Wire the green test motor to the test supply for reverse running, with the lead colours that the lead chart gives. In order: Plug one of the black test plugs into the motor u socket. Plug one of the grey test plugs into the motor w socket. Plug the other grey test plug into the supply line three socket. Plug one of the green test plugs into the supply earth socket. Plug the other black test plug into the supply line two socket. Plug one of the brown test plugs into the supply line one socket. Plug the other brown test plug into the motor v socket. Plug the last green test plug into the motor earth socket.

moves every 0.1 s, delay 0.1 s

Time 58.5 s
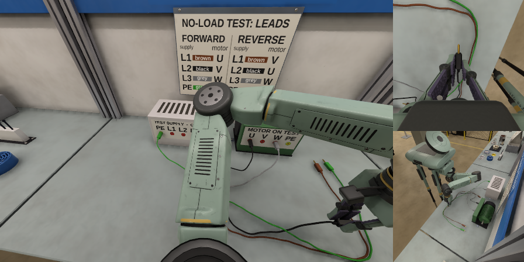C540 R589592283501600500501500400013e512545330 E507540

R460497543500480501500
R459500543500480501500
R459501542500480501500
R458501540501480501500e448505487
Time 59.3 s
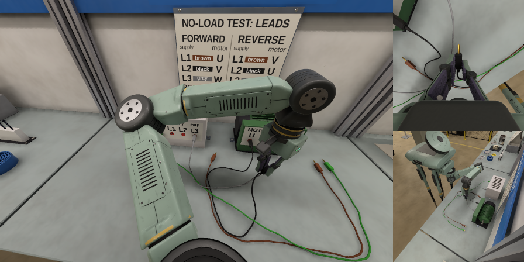C540 R554590318500600499556499417013e466551323 E507540

R449500527501480501500e454490463
R448500524501481501500e458493462
R447500523500481500500e462502465
R446500521500480500500
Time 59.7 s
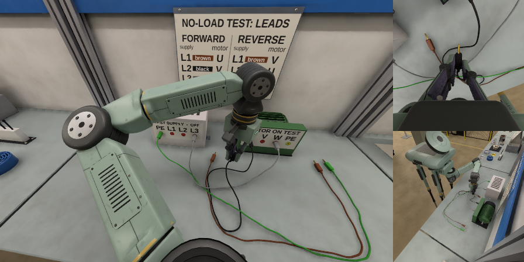C540 R532590330500600500578500437013e446551309 E507540

R445500519500480501500e470503465
R445500518500481501500e475490459
R446501518500481501500e479489461
R448502518500481501500e483498470
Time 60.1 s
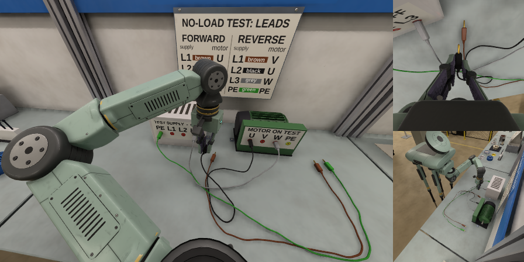C540 R508590338501600499592499462013e433551293 E507540

R454505519500484501500e488504480
R469511520500489501500
R484515520501493501500
R494514516
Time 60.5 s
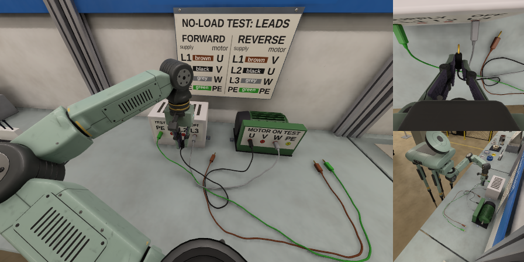C540 R489592346500600499599499485013e428552283 E507540

R499508509
R501503504
R501501501500500500500
hold
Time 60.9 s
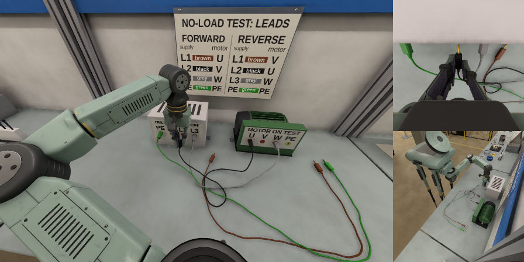C540 R487596351500600500599500488013e428554285 E507540

hold
hold
R500499502
R499499505
R499499506
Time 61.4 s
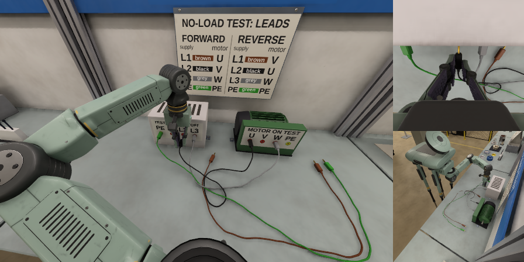C540 R487596351500600499599500488013e428554286 E507540

R500500506
R500500506
R501500505
R501500505
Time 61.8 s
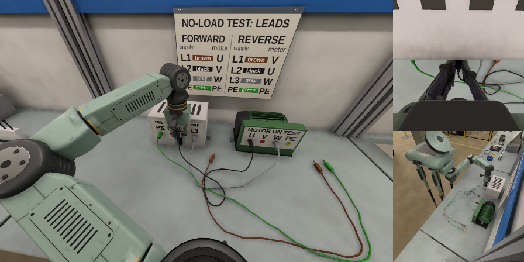C540 R487596354500600499599500488013e429554287 E507540

R501500506
R500500506501500500500
R501500506
R501500506
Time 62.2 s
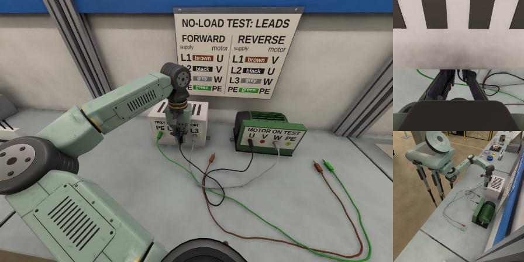C540 R487596356500600500599500488013e430554289 E507540

R501500507501500500500
R501500508
R501500507502500499500
R501501508
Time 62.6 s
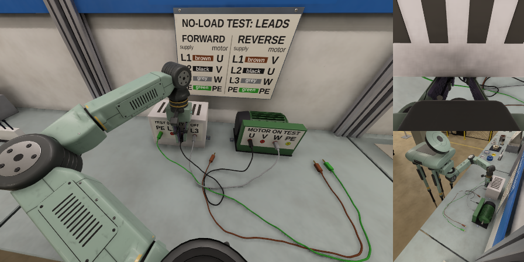C540 R488596358500600499599500488013e431554291 E507540

R501501510
hold
R501500506
hold
